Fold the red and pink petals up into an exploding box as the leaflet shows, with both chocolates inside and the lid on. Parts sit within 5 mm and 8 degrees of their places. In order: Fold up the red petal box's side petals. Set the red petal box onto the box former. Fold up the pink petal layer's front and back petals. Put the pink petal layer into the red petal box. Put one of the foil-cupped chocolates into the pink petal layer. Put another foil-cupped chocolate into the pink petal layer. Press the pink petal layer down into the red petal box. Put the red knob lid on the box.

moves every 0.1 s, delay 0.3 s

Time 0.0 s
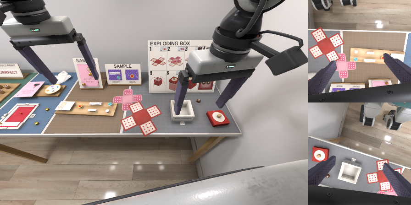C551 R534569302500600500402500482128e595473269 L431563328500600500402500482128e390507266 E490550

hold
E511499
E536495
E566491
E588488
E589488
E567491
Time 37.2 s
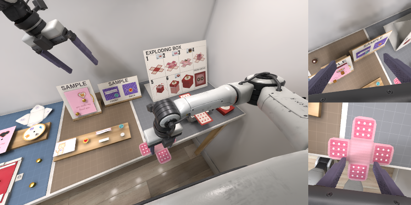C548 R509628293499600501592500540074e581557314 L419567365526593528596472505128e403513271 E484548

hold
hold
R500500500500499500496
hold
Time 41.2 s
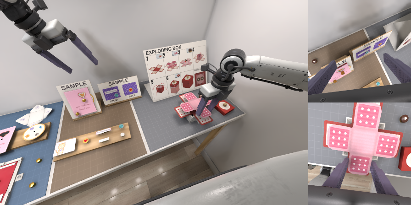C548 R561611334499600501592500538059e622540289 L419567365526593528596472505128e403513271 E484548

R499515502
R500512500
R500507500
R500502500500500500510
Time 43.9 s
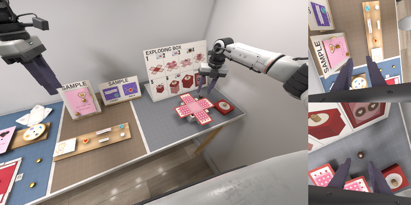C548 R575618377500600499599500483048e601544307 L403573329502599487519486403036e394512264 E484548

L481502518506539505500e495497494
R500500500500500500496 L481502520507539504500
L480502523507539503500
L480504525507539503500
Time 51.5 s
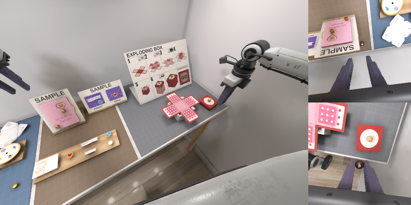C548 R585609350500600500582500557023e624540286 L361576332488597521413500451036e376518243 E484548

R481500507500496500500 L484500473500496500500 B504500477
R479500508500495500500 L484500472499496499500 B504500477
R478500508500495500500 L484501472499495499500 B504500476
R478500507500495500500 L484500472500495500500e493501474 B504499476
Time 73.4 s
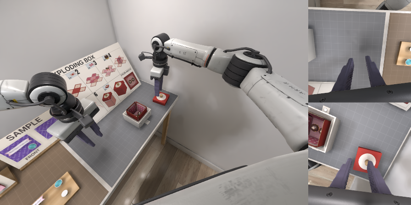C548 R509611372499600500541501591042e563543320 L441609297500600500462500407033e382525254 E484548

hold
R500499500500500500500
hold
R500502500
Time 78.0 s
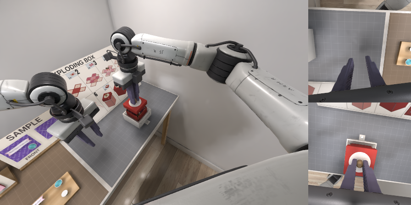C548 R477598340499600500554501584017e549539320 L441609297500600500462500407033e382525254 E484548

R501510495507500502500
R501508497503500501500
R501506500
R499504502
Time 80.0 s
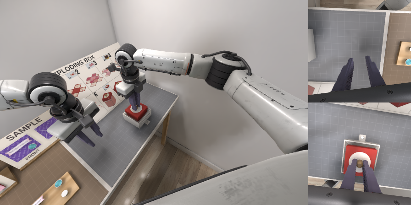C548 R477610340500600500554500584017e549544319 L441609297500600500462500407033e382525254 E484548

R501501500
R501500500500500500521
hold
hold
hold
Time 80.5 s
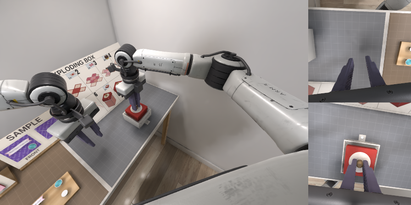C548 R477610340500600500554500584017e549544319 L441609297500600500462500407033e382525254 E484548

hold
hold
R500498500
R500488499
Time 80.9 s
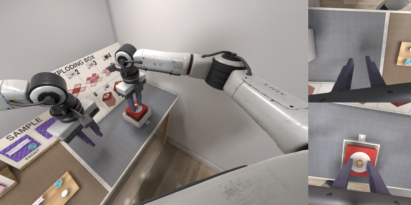C548 R477610340500600500554500584038e549544319 L441609297500600500462500407033e382525254 E484548

R502476497
R507465492
R512459487
R516463482
R517470479
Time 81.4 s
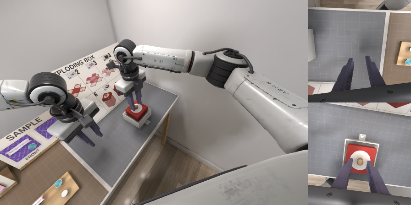C548 R478603339500600500554500584038e551540320 L441609297500600500462500407033e382525254 E484548

R515480482
R511487487e510490500
R506494493e505492500
Re500496500
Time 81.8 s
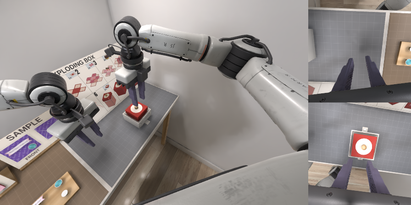C548 R485588331500600501554500584038e559534320 L441609297500600500462500407033e382525254 E484548

hold
hold
hold
hold
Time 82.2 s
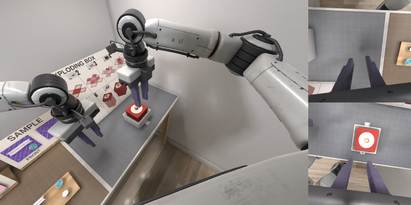C548 R487586329500600500554500584038e560533320 L441610297500600500463500407033e382525255 E484548

hold
hold
hold
hold
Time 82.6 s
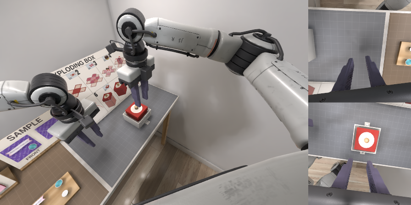C548 R487586329500600500554500584038e560533320 L441609297500600500462500407033e382525254 E484548

hold
hold
hold
hold
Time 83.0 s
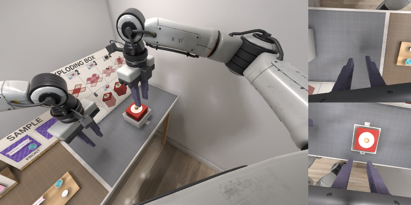C548 R487586329500600500554500584038e560533320 L441609297500600500462500407033e382525254 E484548

hold
hold
hold
hold
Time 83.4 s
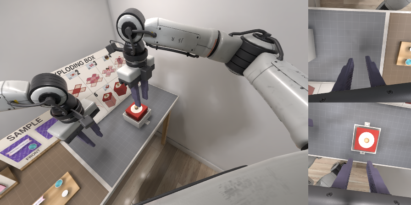C548 R487586329500600500554500584038e560533320 L441609297500600500462500407033e382525254 E484548

done
